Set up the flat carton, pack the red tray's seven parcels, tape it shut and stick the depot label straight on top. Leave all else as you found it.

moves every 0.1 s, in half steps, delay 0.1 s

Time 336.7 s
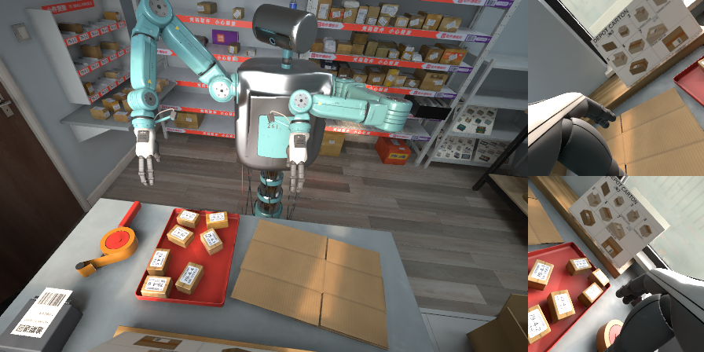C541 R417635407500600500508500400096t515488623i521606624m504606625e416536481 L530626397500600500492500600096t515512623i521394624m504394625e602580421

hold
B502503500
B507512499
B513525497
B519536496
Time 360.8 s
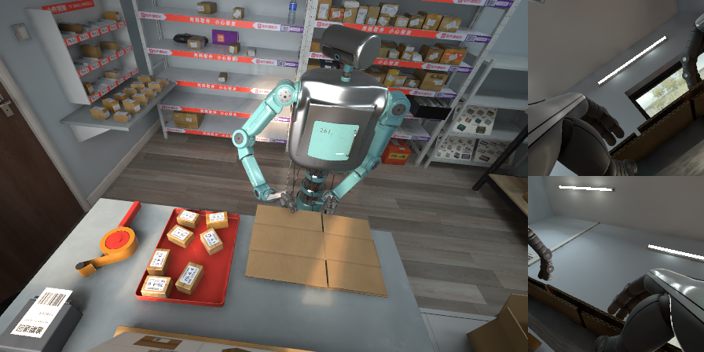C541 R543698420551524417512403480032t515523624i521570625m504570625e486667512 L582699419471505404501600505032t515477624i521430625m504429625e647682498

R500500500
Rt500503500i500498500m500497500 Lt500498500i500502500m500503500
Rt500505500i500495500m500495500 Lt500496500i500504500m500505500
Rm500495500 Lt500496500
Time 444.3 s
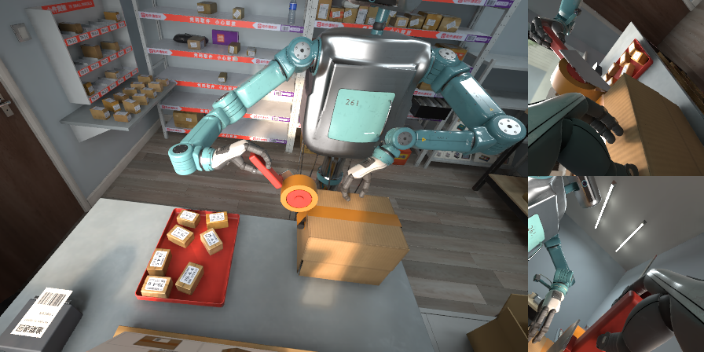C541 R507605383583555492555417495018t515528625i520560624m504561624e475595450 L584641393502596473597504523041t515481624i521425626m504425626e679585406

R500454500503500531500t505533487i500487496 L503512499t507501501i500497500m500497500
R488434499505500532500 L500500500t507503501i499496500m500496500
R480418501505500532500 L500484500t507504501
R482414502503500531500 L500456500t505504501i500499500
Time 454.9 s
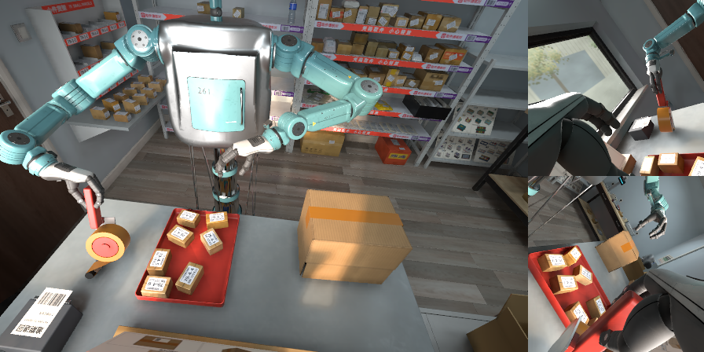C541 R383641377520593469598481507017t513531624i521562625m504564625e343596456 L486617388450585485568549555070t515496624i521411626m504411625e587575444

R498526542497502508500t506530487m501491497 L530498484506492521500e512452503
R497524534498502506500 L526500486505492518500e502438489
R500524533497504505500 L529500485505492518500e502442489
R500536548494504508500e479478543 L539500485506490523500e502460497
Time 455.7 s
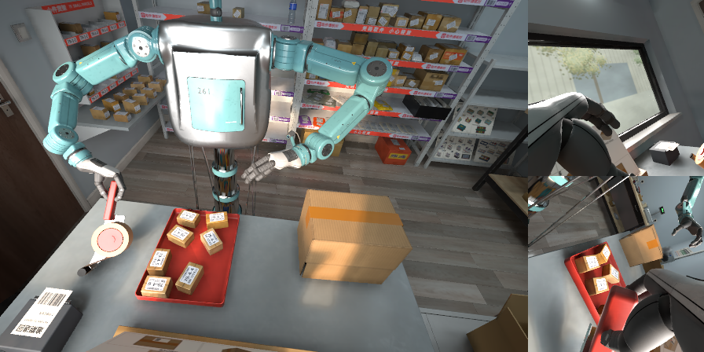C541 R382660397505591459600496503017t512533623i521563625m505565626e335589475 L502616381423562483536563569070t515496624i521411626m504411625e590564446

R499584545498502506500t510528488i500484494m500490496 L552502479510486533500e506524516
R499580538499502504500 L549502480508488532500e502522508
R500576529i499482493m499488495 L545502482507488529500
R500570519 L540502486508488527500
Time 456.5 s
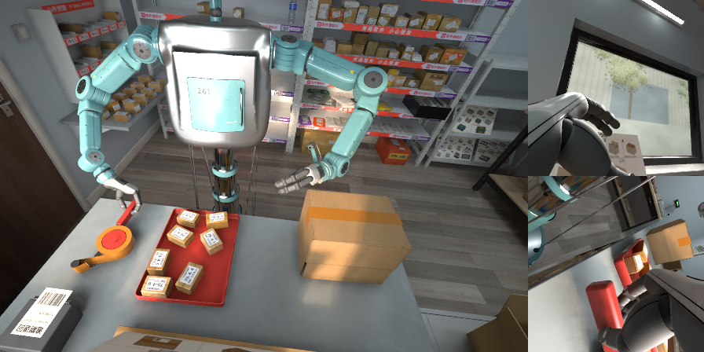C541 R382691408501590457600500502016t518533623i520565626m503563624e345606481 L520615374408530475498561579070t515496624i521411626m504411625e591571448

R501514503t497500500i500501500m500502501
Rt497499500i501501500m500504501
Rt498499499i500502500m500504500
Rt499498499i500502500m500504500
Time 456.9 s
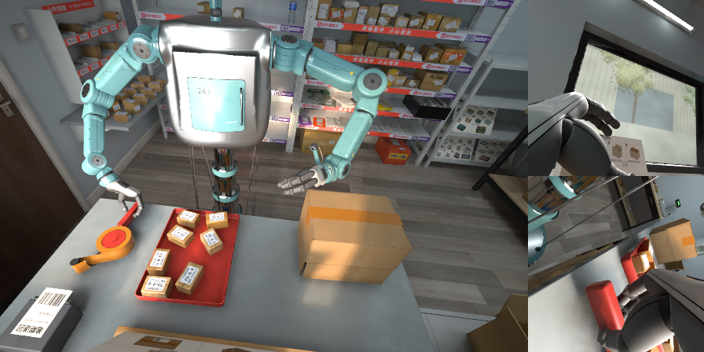C541 R382693408501590457600500501021t516531624i521568626m503566625e346607481 L521615373407527474496560580070t515496624i521411626m504411625e591571448

Rt499497500i500504500m500504500
Rt499497500m500502500
Rt499496500i500501499
Rt500496500
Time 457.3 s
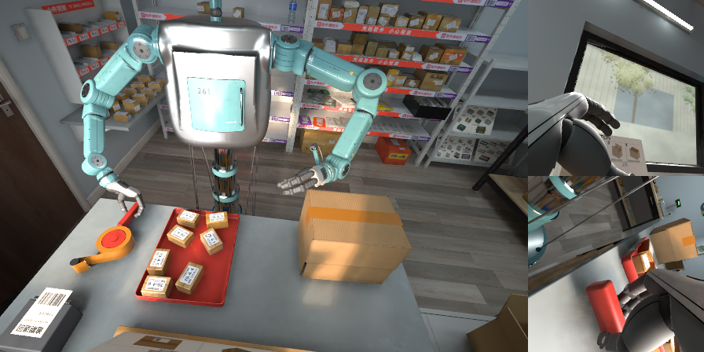C541 R382693408501591457600500501027t515528623i521571626m503569625e346607481 L521615373407527474496560580070t515496624i521411626m504411625e591571448

Rt500497501i500499500
Rm501500500
Ri501499500
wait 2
R498466513t500494500i500505500m500505500
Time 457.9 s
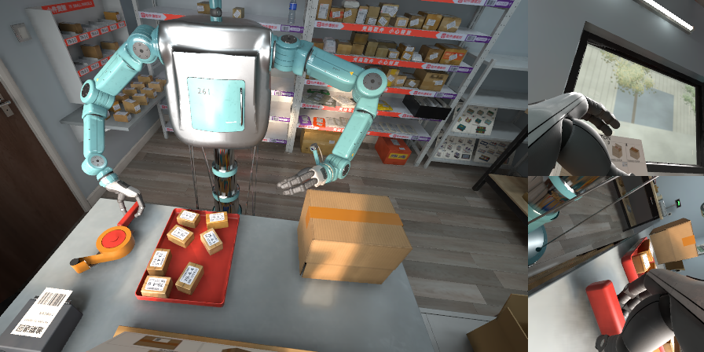C541 R382693408501591457600500502030t515525624i521569625m504569625e346607481 L521615373407528474496560580070t515496624i521411626m504411625e591571448

R498430525t500492500i500508500m500508500
R498412525
R500410519t500496500e450410503
R499408512
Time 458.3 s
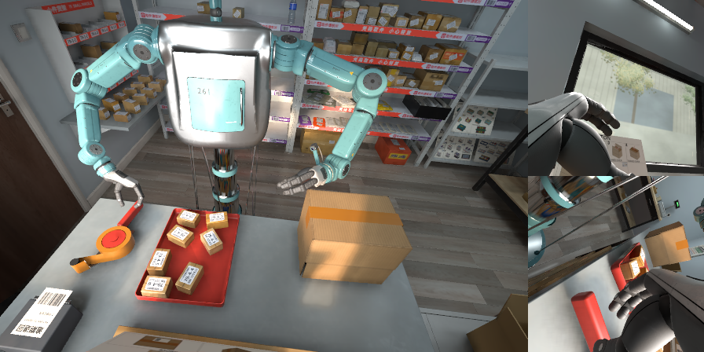C541 R381681412500590457600501501043t515518624i521576625m504576625e338596484 L521615373407527474496561580070t515496624i521411626m504411625e591571448

R501414510
R503448507
hold
R500498500
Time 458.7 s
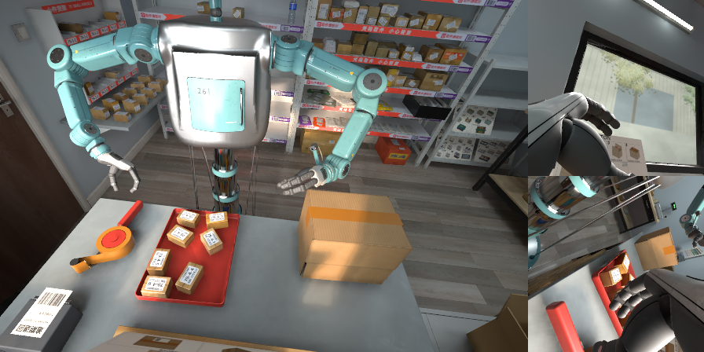C541 R382664414500591458600500502045t515517624i521577625m504577625e330578482 L521615373407527474496560580070t515496624i521411626m504411625e591571448

hold
hold
B500501500
B500505500
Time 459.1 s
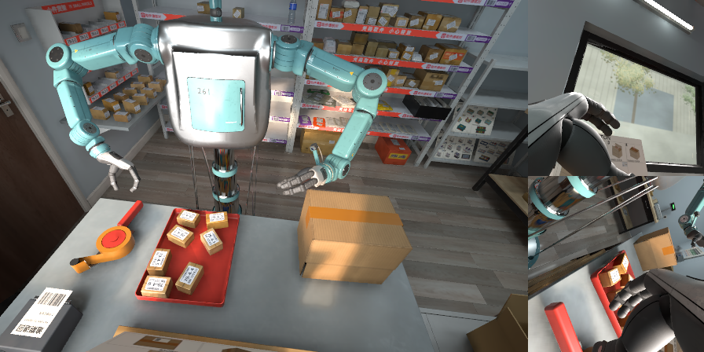C541 R381664414501591458600500502045t515517624i521577625m504577625e330577482 L521615373407528474496560580070t515496624i521411626m504411625e591571448

B500511499
B501519498
B501527497
B501534496
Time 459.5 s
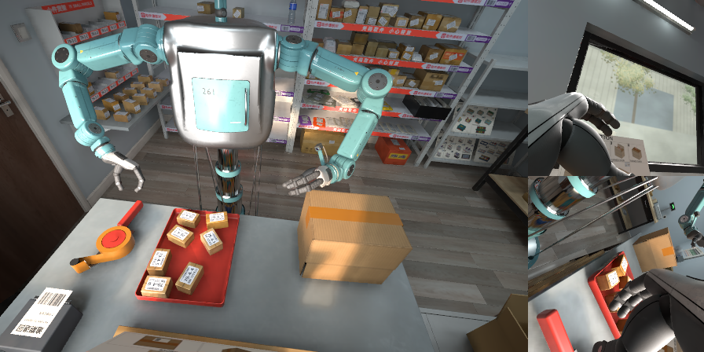C541 R389664415501591457600500501045t515517624i521577625m504577625e338578483 L528615373407528475496560580070t515496624i521411626m504411625e598571447

B502541495
B502547495
B502552494
B502557494
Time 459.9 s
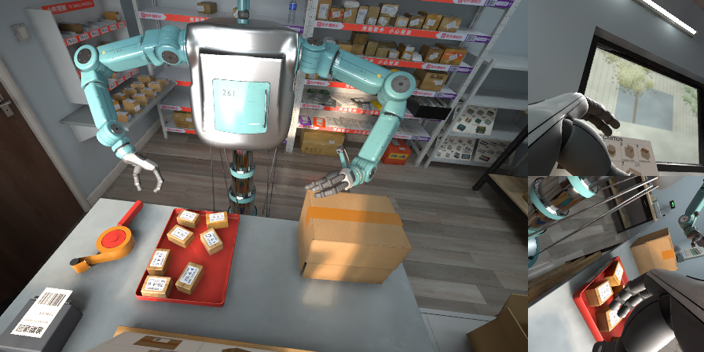C541 R405664415500591457600500500045t515517624i521577625m504577625e353578484 L544615371407528476497560580070t515496624i521411626m504411625e612571445

B502561493
B502564493
B503567492
B503568492
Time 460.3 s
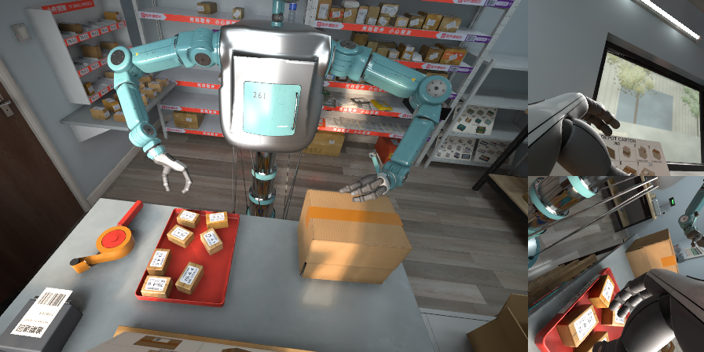C541 R435664416499590457600500497045t515517624i521577625m504577625e388578486 L573615368406528478499560580070t515496624i521411626m504411625e646571440

B503569492
B502569493
B502567493
B502565493
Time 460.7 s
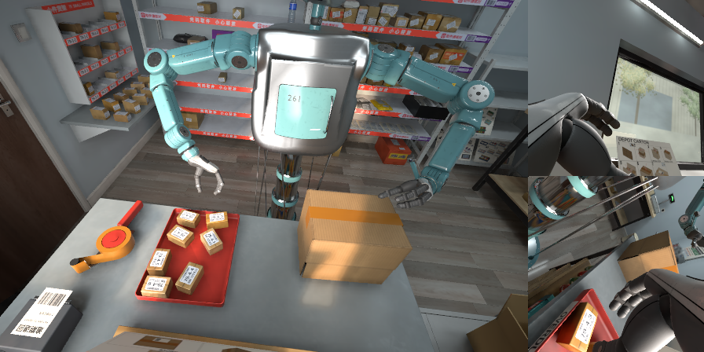C541 R465664415498591458600500495045t515517624i521577625m504577625e418577487 L601615365406527481501560580070t515496624i521411626m504411625e676571435

B503562493
B503559493
B502554494
B501549495
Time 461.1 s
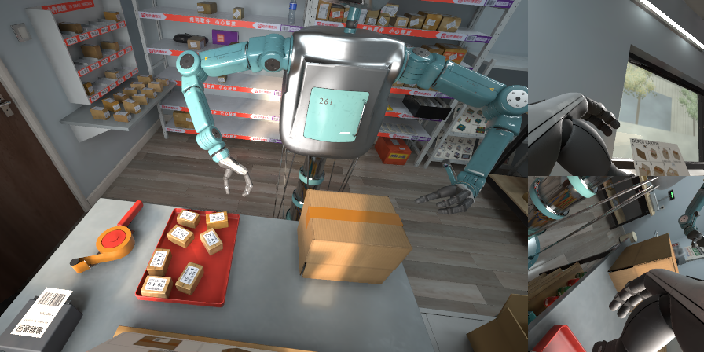C541 R490664414497591458600500493045t515517624i521577625m504577625e445577487 L625615361405527483503560580070t515496624i521411626m504411625e701571430

B501543495
B501537495
B501530497
B501522498
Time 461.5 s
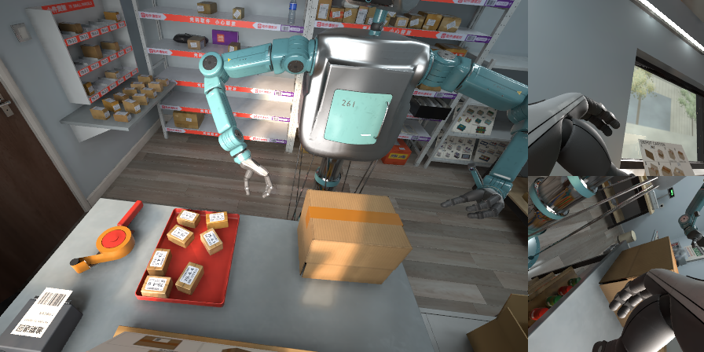C541 R506664414496591458600500491045t515517624i521577625m504577625e462577487 L641615359405527484504560580070t515496624i521411626m504411625e717571426

B501514498
B501507499
hold
hold
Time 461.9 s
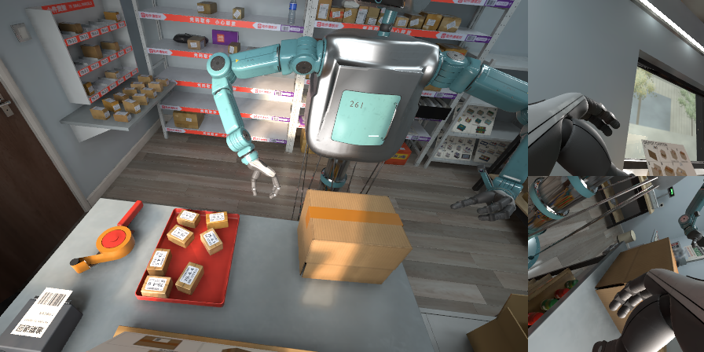C541 R510664413496591458600500491045t515517624i521577625m504577625e466577486 L644615358405527484504560580070t515496624i521411626m504411625e721571425

hold
hold
hold
hold
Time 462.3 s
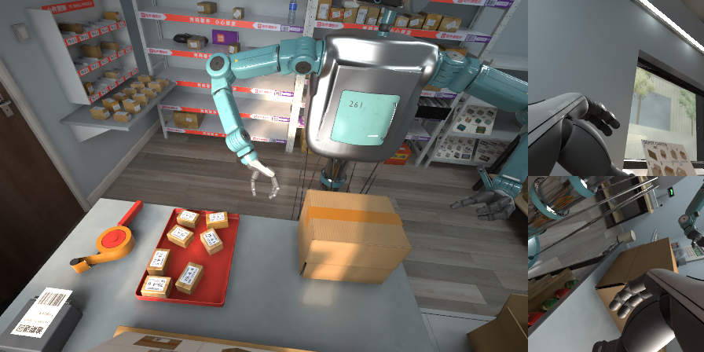C541 R510664413496591458600500491045t515517624i521577625m504577625e466577486 L644615358405527484504560580070t515496624i521411626m504411625e721571425

hold
R500502500 L500502500
R500512500e505524511 L500512500e506528513
R500528500e510552521 L500528500e510556525
R500542500e515572524 L502544501e510572525
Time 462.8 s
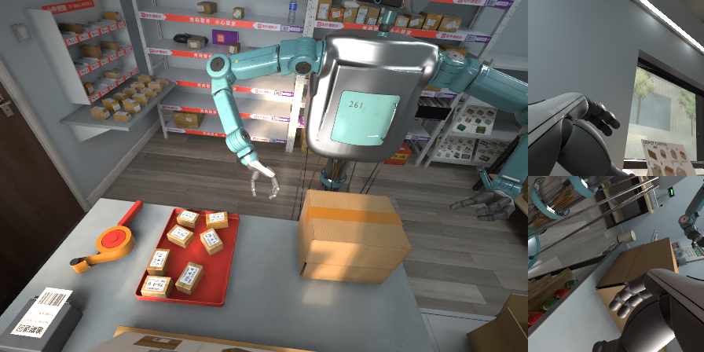C541 R510666413496591458600500491045t515517624i521577625m504577625e467583489 L644617358405528484504560580070t515496624i521411626m504411625e722577428

R500552500e518582524 L500552500e504574519
R500554500e518578519 L501552498e502572516
R500544500e514564514 L501544498e503560514
R500538500e511556512 L500540500e502552511
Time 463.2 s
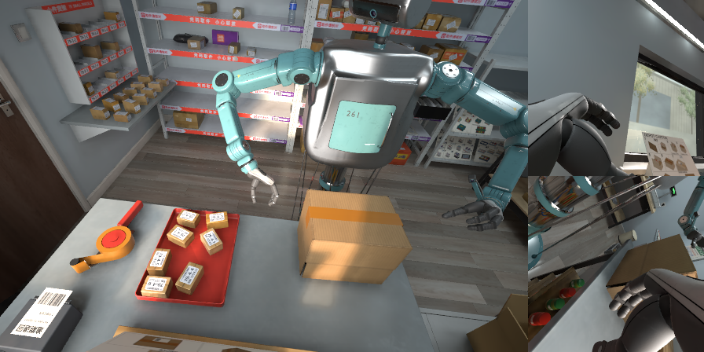C541 R510676413496591458600500491045t515517624i521577625m504577625e470596492 L644627358405528484504560580070t515496624i521411626m504411625e723589430

R500538500e509554511 L500536500e503550509
R500538500e511558512 L500536500e504554512
R498532499e511556512 L500532500e504554515
R500518500e511542512 L499518502e504542515
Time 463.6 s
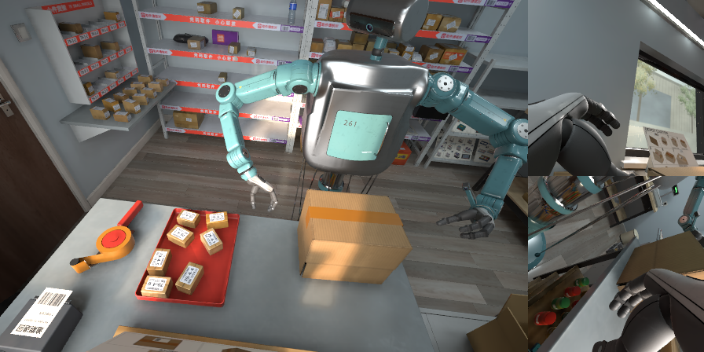C541 R510684413496591458600500491045t515517624i521577625m504577625e472608495 L644635358405528484504560580070t515496624i521411626m504411625e723601433

Re509522508 Le502520511
hold
hold
hold
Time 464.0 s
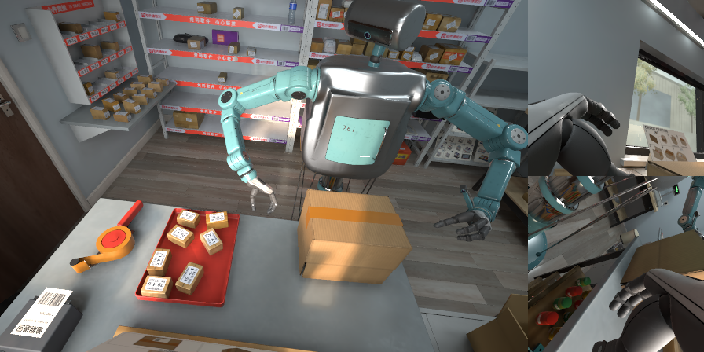C541 R510686414496591458600500491045t515517624i521577625m504577625e474614497 L644637358405528484504560580070t515496624i521411626m504411625e724606435

hold
Re508514506
Re523532515
Re534544518
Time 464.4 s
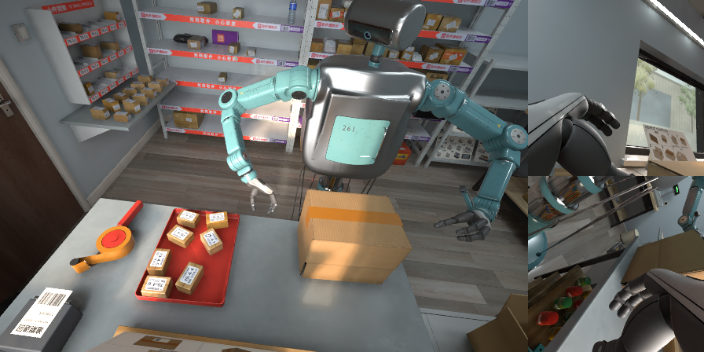C541 R510686413496591458600500491045t515517624i521577625m504577625e475615497 L644637358405528484504560580070t515496624i521411626m504411625e724606435

Re539548516
Re536542514
hold
hold
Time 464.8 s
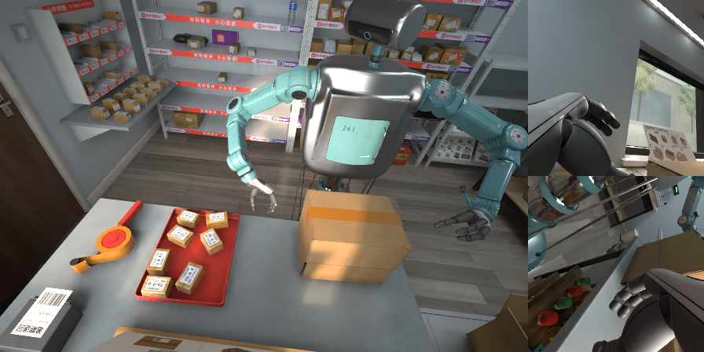C541 R510686413496590458600500491045t515517624i521577625m504577625e482624501 L644637358405528484504560580070t515496624i521411626m504411625e724606435

R499498497501502498500
R503486488506506487500t500494500i500506500m500506500 L498502503
R508474477510510473500t500488500i500511500m500511500 L497504508
R510468471512514467500i500511500m500511500 L497504508
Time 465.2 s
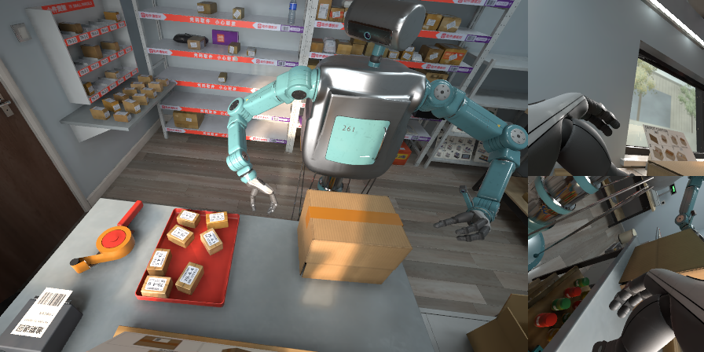C541 R510684412501592460599494488051t515514624i522580625m504580625e482626498 L644638359405528484504561580070t515496624i521411626m504411625e724606435

R508468469514514468500 L497504508500498500500
R509468472514514468500t500497500 L496504509
R509468472512514467500 L496504509
R509470472513514466500 L496504509
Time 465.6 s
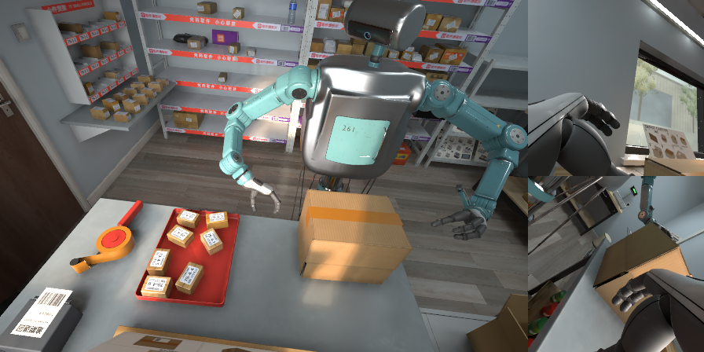C541 R513678407517593468594475478069t515505624i522589625m504589625e482628494 L643638360405528483504560580070t515496624i521411626m504411625e724606436

R509470472513514466500 L496504509
R509470472514514468500 L496504509
R509470472514514468500 L496504509500498500500
R509470472512514467500 L496504509
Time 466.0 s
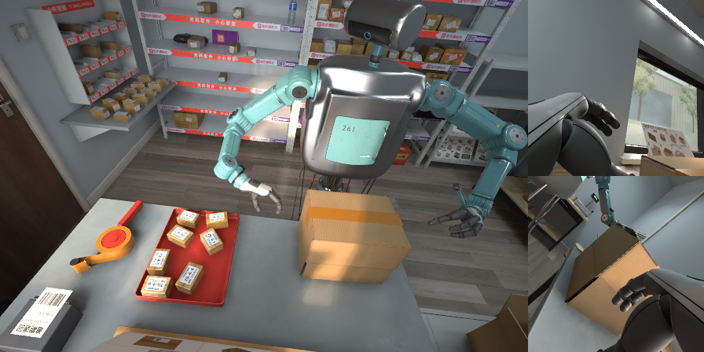C541 R516671400539589475581454463070t515504624i522589625m504589625e483631487 L642639362405528483503561580070t515496624i521411626m504411625e724607437

R510470473512514467500 L496504509
R510472473514514468500 L496504509
R509472472514514468500 L496504509
R509472472512514467500 L497504508
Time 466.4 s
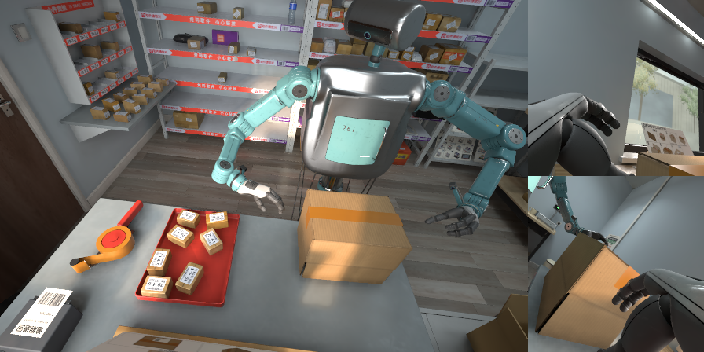C541 R518665395555581478566442452070t515504624i522589625m504589625e485634484 L641640364406528482503560580070t515496624i521411626m504411625e725607438

R510470473512514467500 L497504508500498500500
R510470473514516468500 L496504509
R509472475514516468500 L496504509
R509472475512514467500 L496504509
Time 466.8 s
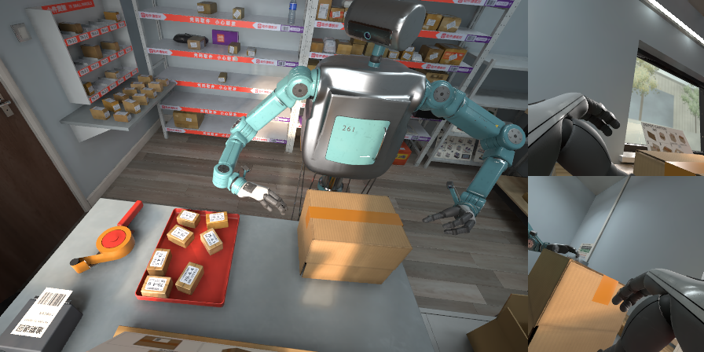C541 R521657389572566479542434438070t515504624i522589625m504589625e489638480 L640641366406528481502560580070t515496624i521411626m504411625e725607439

R510472473512514467500 L496504509
R510472473512514467500 L496504509
R512474474512514467500 L496504509502498501500
R511476476511514469500 L494506508500498500500
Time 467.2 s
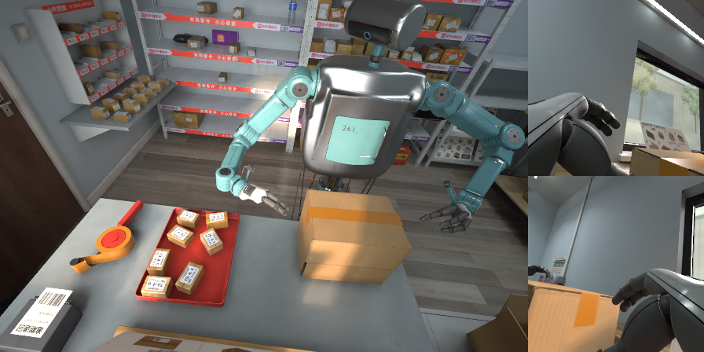C541 R524650383584549476519433428070t515504624i522589625m504589625e493641479 L640642368406527481502560580070t515496624i521411626m504411625e725608440

R513478477509514472500e518512502 L494508508496498499500
R516488479504514476500e525516502 L490514508491498499500
R520502484495512482500e536524500 L487522508487496498500
R524516489486510488500 L483530508482494498500
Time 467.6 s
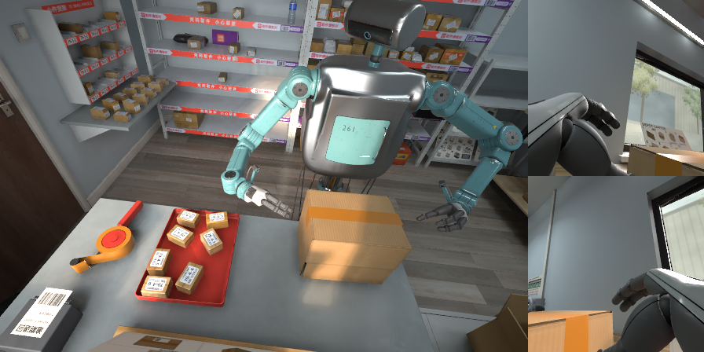C541 R527646378589533470498435424070t515504624i522589625m504589625e498645479 L638644370406527478501564577070t515496624i521411626m504411625e724611440

R524526492479510496500 L478538507476494496500
R526538498473510501500 L473542504470492495500
R529546500467510507500 L472548503467490495500
R531550501466510508500 L471552505464490496500
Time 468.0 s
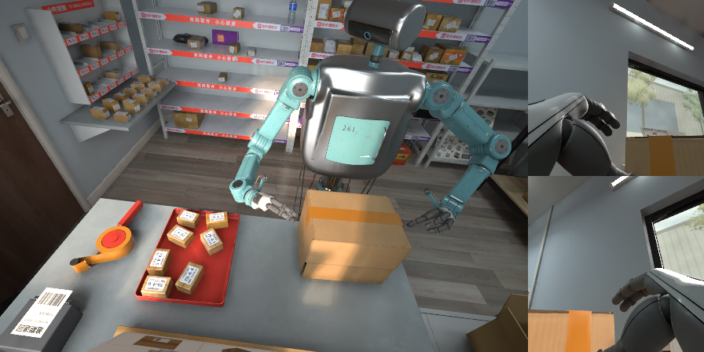C541 R532651377588525460492425435070t515504624i522589625m504589625e508650477 L634651371408525470499575566070t515496624i521411626m504411625e719619440

R529548500467510510500 L472548506467492495500
R517530499479506506500 L481530504479494496500
R507512500493502503500
L500502500
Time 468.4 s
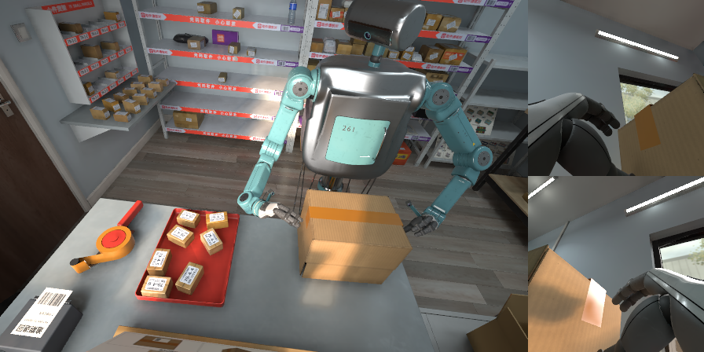C541 R537660376584519449492412454070t515504624i522589625m504589625e519654473 L629660371411520459498588547070t515496624i521411626m504411625e710630439

hold
hold
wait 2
R497500501
hold
